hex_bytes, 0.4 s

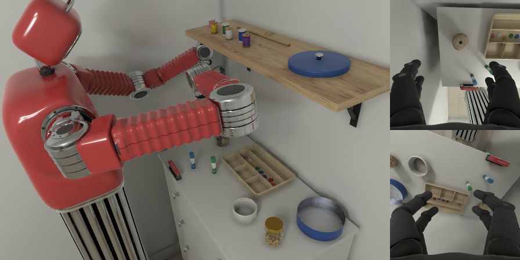R -2 622 911, 10 99 9, -70 0 71, 79, tips 18 -51 147, 18 44 147, -18 44 147, -18 -44 147. L -4 649 1228, 0 100 0, 44 0 -90, 126, tips 18 74 147, 18 -74 147, -18 -74 147, -18 74 147. Camera 902, -6 55 83, 99 10 0

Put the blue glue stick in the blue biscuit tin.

806BE5A547A86FE5CF99780089080080075E80080075E8008008A2800800800800800800800000800800800800800800800800800800800800
